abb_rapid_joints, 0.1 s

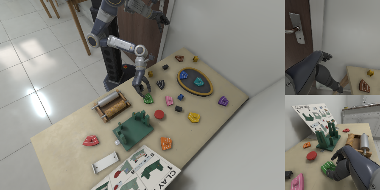R joints -19 -26 30 113 -41 -70 134, 327 -458 853, 63 -32 -71, -45 -89 0, 22, tips 15 21 124, 15 73 126, 6 44 74, -10 40 66, -21 39 59. L joints 2 -16 -71 120 -76 -104 131, 309 60 948, 70 -19 -69, -26 -96 0, 96, tips 15 12 123, 21 -106 124, 4 -106 125, -13 -107 122, -28 -104 102. Torso joints 610. Base. Camera 388 -857 1522, -10 49 -87, 96 29 5
T_ROB_R: MoveAbsJ [-19.0,-25.5,29.6,112.9,-40.7,-70.1,134.3], vmax, fine, tool0;
T_ROB_R: g_MoveTo 22.4;
T_ROB_R: Set_thumb [14.9,20.7,124.4];
T_ROB_R: Set_index [15.1,72.6,125.9];
T_ROB_R: Set_middle [6.2,43.5,73.8];
T_ROB_R: Set_ring [-9.5,40.0,65.7];
T_ROB_R: Set_little [-21.3,39.1,59.4];
T_ROB_L: MoveAbsJ [2.4,-16.2,-70.7,119.7,-75.7,-104.0,131.4], vmax, fine, tool0;
T_ROB_L: g_MoveTo 96.0;
T_ROB_L: Set_thumb [15.0,12.0,123.1];
T_ROB_L: Set_index [21.1,-105.7,124.2];
T_ROB_L: Set_middle [4.0,-106.2,125.3];
T_ROB_L: Set_ring [-12.5,-106.9,121.6];
T_ROB_L: Set_little [-28.1,-104.4,102.2];
Set_torso [610.2];
Set_base [0.0,0.0,0.0];

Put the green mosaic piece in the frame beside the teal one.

T_ROB_R: MoveAbsJ [-18.8,-25.7,29.3,111.9,-41.0,-69.6,135.2], vmax, fine, tool0;
T_ROB_R: g_MoveTo 22.1;
T_ROB_R: Set_thumb [14.7,20.8,124.4];
T_ROB_R: Set_index [15.0,72.1,125.9];
T_ROB_R: Set_middle [5.8,43.7,73.5];
T_ROB_R: Set_ring [-9.5,40.1,64.8];
T_ROB_R: Set_little [-21.0,39.2,58.7];
T_ROB_L: Set_index [21.1,-105.6,124.2];
Set_base [-0.1,0.0,0.0];
